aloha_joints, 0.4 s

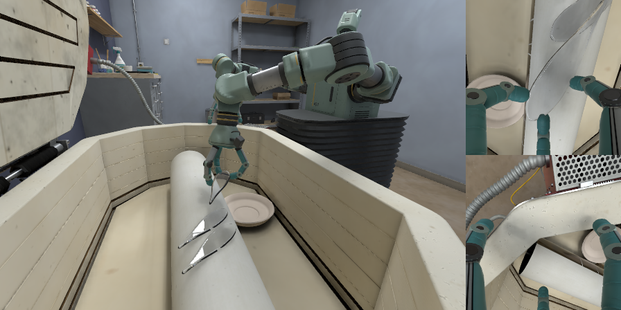R joints 100 33 -91 94 -119 115 114, 519 -158 375, 0 0 -100, 0 100 0, 142, tips 0 -82 147, 71 41 147, -71 41 147. L joints 105 32 -122 73 -106 83 52, 628 295 289, 13 14 -98, 78 59 19, 51, tips 0 48 147, 25 -14 132, -21 -12 131. Torso joints 28. Camera 751 852 555, -25 -91 -33, -96 26 1
[1.830, 0.558, -2.130, 1.276, -1.844, 1.448, 0.899, 0.36, 0.000, 0.048, 0.147, 0.025, -0.014, 0.132, -0.021, -0.012, 0.131, 1.746, 0.570, -1.589, 1.648, -2.084, 2.004, 1.990, 1.00, 0.000, -0.082, 0.147, 0.071, 0.041, 0.147, -0.071, 0.041, 0.147, 0.028]

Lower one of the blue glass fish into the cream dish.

[1.843, 0.470, -2.150, 1.441, -1.925, 1.562, 1.414, 0.26, 0.000, 0.044, 0.146, 0.011, -0.009, 0.126, -0.009, -0.013, 0.127, 1.746, 0.570, -1.589, 1.648, -2.085, 2.004, 1.990, 1.00, 0.000, -0.082, 0.147, 0.071, 0.041, 0.147, -0.071, 0.041, 0.147, 0.028]
